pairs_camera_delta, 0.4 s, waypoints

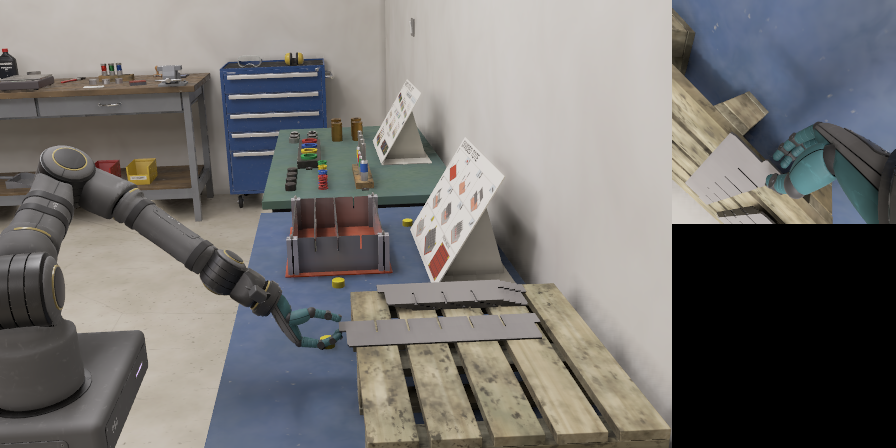R -1 179 1224, 100 -4 1, 4 95 32, 18, tips 12 24 105, 20 54 106, 6 54 105. Base. Camera 1444, -3 -95 -32

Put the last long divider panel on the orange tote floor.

position x=+11 y=+0 z=+0 rotation rx=-0.1 ry=-0.1 rz=+0.1 thumb thumb_x=+0 thumb_y=-1 thumb_z=+0 index index_x=-1 index_y=+1 index_z=+0 middle middle_x=+0 middle_y=+1 middle_z=+0 | base forward=+0 left=+0 turn_left=+0.0
